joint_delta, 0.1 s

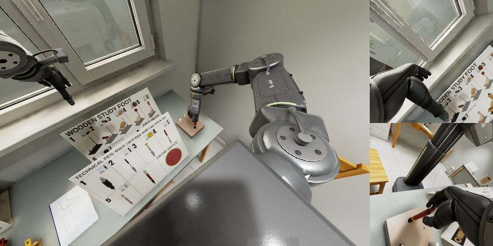R joints 83 60 -115 79 128 -77 -126, 418 -344 141, 0 0 -100, -66 75 0, 20, tips 12 23 105, 20 56 106, 5 55 105, -8 34 55, -18 33 50. L joints 123 29 -112 101 82 -67 74, 564 75 442, 0 0 -100, -100 0 0, 81, tips 13 10 103, 18 -89 104, 3 -90 105, -11 -90 102, -24 -88 86. Torso joints 786. Base. Head -36 55. Camera 113 -43 704, 46 -34 -82, -59 -81 0

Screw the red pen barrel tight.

R501497499499496498501499t500501500i500499500m500500500r500500500l500500500 L500500500499500500499500 B500500500
